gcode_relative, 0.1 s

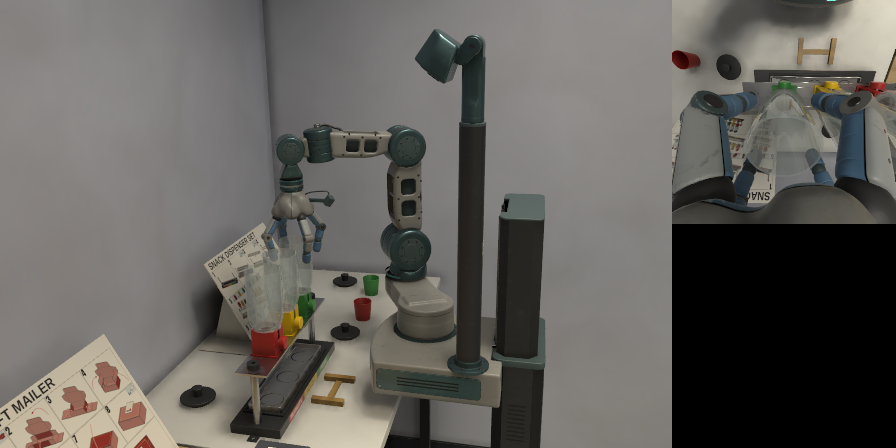R 396 -13 328, 0 0 -100, 69 73 0, 100, tips 0 -60 157, 60 0 158, 0 59 157, -59 0 157. Base. Camera -183 1470 851, 29 -92 -28, -96 -29 -4

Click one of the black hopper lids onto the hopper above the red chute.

G91 G1 X0.0 Y0.0 Z3.0 A0.0 B0.0 C0.0 S100.2
